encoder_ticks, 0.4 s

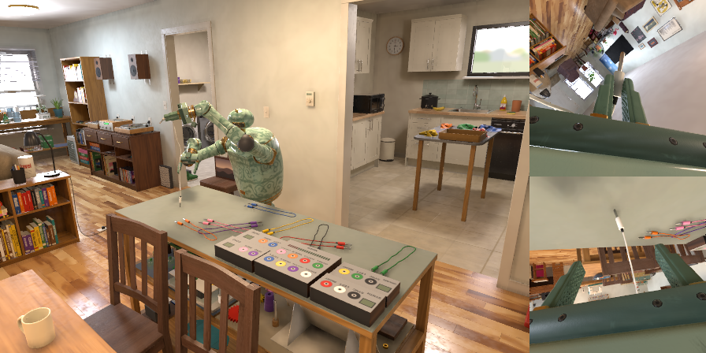R joints 81 30 -50 126 88 -102 66, 531 -30 179, 52 53 -67, -70 71 2, 94. L joints 133 35 -70 85 87 -68 -2, 673 124 534, 89 -41 -18, 37 45 81, 12. Torso joints 188. Base. Camera 1310 2012 758, -53 -80 -28, -83 56 -3
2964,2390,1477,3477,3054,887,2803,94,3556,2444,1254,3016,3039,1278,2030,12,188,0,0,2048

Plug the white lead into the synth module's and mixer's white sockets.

2896,2328,1430,3423,2875,938,2722,42,3556,2445,1254,3016,3039,1278,2031,0,188,0,0,2048
